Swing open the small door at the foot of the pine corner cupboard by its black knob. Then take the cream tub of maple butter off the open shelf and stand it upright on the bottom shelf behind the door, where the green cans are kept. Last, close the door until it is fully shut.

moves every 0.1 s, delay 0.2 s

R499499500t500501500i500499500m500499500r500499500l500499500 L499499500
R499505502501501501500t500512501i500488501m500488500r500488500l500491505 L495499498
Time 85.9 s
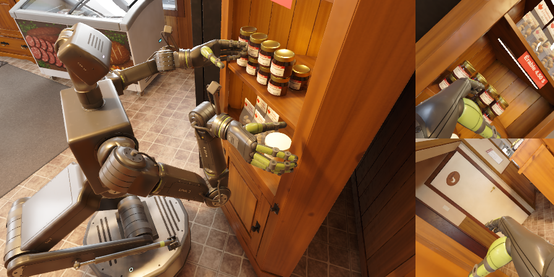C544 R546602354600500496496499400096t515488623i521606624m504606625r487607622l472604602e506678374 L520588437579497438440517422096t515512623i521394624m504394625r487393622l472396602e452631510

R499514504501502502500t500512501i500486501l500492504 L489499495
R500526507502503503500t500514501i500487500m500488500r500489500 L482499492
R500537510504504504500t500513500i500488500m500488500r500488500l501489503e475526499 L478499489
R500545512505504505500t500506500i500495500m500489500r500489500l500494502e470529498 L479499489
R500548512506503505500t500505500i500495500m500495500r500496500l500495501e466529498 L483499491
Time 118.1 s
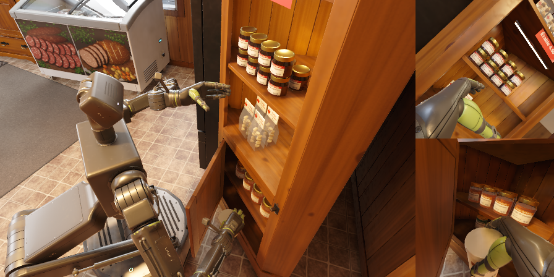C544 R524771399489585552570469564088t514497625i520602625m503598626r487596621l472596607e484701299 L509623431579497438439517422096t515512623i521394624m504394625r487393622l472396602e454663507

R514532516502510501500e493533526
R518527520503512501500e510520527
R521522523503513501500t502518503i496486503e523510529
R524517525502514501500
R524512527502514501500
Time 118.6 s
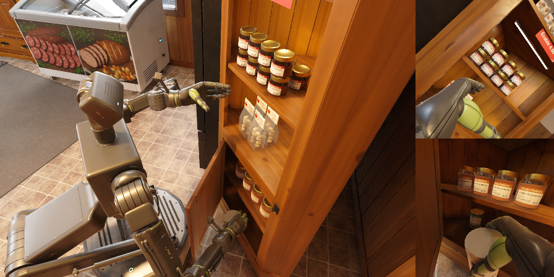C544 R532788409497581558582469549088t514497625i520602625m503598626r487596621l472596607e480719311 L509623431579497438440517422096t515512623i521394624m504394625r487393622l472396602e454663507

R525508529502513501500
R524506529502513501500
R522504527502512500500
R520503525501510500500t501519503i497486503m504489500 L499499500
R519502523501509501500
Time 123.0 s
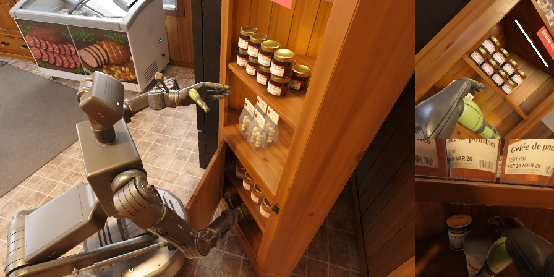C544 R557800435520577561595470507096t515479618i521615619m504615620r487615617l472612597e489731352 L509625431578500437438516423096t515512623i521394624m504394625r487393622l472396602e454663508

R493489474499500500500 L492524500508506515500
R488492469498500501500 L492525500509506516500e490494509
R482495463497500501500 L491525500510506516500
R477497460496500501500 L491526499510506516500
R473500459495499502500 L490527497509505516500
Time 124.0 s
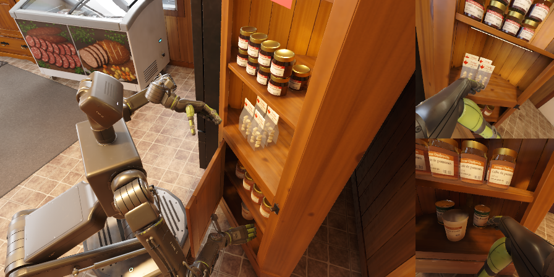C544 R538796397516584551596475510096t515479618i521615619m504615620r487615617l472612597e485718315 L499655429547558434419498441096t515512623i521394624m504394625r487393622l472396602e449661513

R488498450497500501500 L484533491511505515500
R491498450497500502500 L483535490511505515500
R494496451497500502500 L481538488511504515500e511491487
R496496454497500501500 L479541487511503515500e511487487
R498496465 L479543486510502513500e514492482
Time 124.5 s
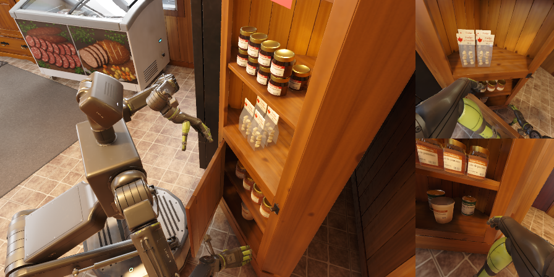C544 R530796370514588546597478513096t515479618i521615619m504615620r487615617l472612597e480706299 L489675424521580444417485447096t515512623i521394624m504394625r487393622l472396602e453659509

R499497476 L479546485509501511500e515490478
R500498488 L481548485508500509500e514484476
R501499496499500500500 L483548486507498506500e517494473
L488548489504495502500e518512474
L493546491501494499500e516522477
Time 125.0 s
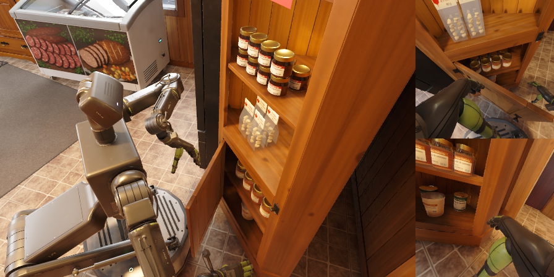C544 R530794355513589544597479513096t515479618i521615619m504615620r487615617l472612597e478696293 L477700416502591459420477445096t515512623i521394624m504394625r487393622l472396602e460653499

L496536494500494498500e512523484
L499524497499496498500e506523490
L500513499500498498500e504518495
L500503501500499499500e501506499
L500499501
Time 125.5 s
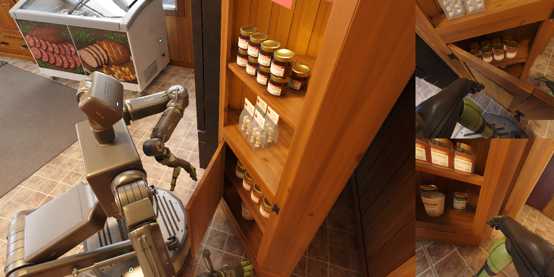C544 R530795356513589544597479513096t515479618i521615619m504615620r487615617l472612597e479696293 L475720413507592461425479437096t515512623i521394624m504394625r487393622l472396602e466663489

hold
L501499500
L507499498
L514499495
L518498492
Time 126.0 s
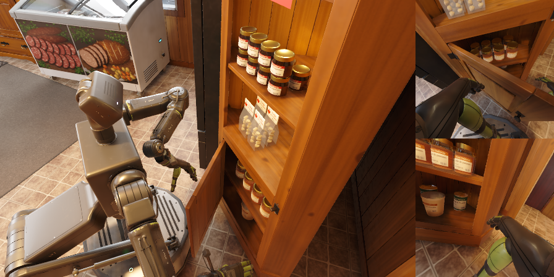C544 R530795356513589544597479513096t515479618i521615619m504615620r487615617l472612597e478696293 L475720412508592461425480437096t515512623i521394624m504394625r487393622l472396602e467664488

L519498490
L521497489500501499500e504509491
Re501501499 L524496488501502498500e504513490
L528498488501502498500e504507489
L532500490501501497500e504501489
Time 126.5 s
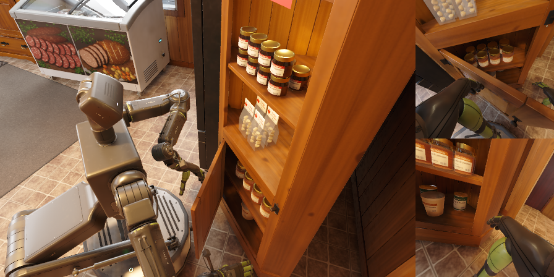C544 R530795356513589544597479513096t515479618i521615619m504615620r487615617l472612597e479696293 L486720407508592462425480437096t515512623i521395624m504394625r487393622l472396602e468665485

L533502493501502497500e502512493
L533502495501502497500e501516495
L532502497500502497500e501508495
L530502498500502497500e502499494
L526501500501501498500
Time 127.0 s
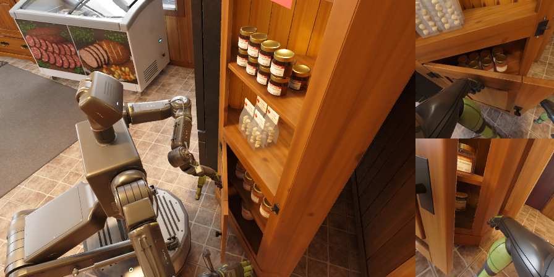C544 R530794356513589544597479513096t515479618i521615619m504615620r487615617l472612597e479696293 L503720403510593464422485440096t515512623i521394624m504394625r487393622l472396602e469671481

L522501501501501498500
L519501501e500508498
L516500501500501499500e499515498
L514500502
L512500502500500498500
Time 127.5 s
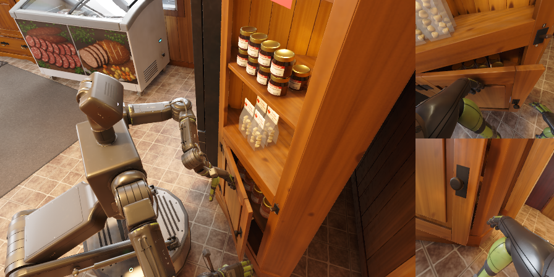C544 R530794356513589544597479513096t515479618i521615619m504615620r487615617l472612597e479696293 L516721403512593465420488442096t515512623i521395624m504394625r487393622l472396602e470672479

L511500501
L510500501500501499500
L510500502
L510500502
L509500502500500499500
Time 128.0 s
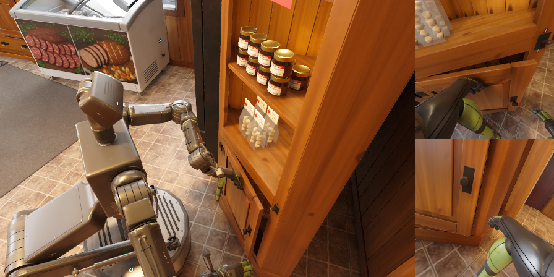C544 R530795356513589544597479513096t515479618i521615619m504615620r487615617l472612597e479696293 L523722403513593465419490443096t515512623i521394624m504394625r487393622l472396602e470675478

L508499501
L504499501
L501499501
hold
hold
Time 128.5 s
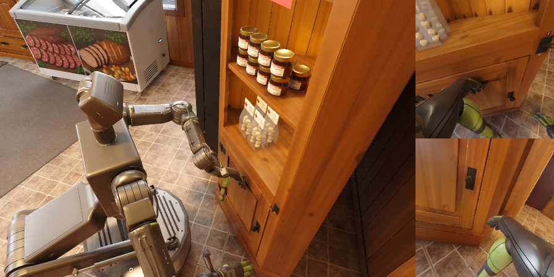C544 R530795356513589544597479513096t515479618i521615619m504615620r487615617l472612597e479696293 L526722404514593465419491443096t515512623i521394624m504394625r487393622l472396602e470675477

L491496499
L481492496
L471487493e501493500
L466486491e502490497
L470488493e502493496
L478491495e501498497
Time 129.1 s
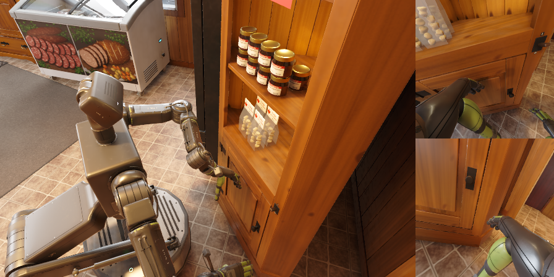C544 R530795356513589544597479513096t515479618i521615619m504615620r487615617l472612597e479696293 L519719402514593465419491443096t515512623i521394624m504394625r487393622l472396602e470673478

L489495498
R500499500
hold
L500499500
hold
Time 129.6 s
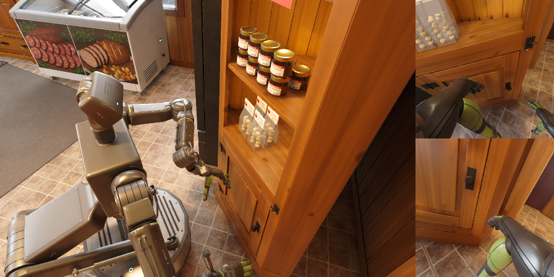C544 R530795356513589544597479513096t515479618i521615619m504615620r487615617l472612597e479696293 L510715399514593465419491442096t515512623i521394624m504394625r487393622l472396602e471672477

hold
hold
hold
hold
hold
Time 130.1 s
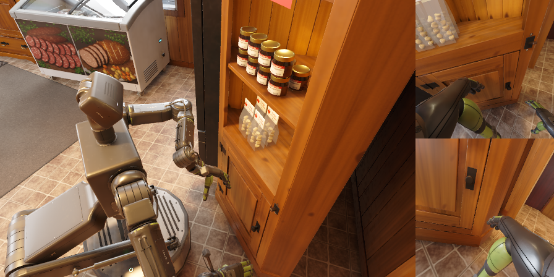C544 R530795356513589544597479513096t515479618i521615619m504615620r487615617l472612597e479696293 L510715399514593465419491443096t515512623i521394624m504394625r487393622l472396602e471672477

hold
hold
hold
hold
hold
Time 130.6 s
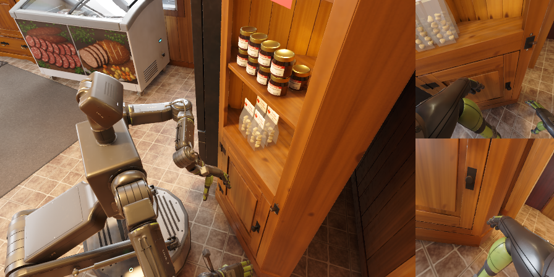C544 R530795356513589544597479513096t515479618i521615619m504615620r487615617l472612597e479696293 L510715399514593465419491443096t515512623i521394624m504394625r487393622l472396602e471672477

done
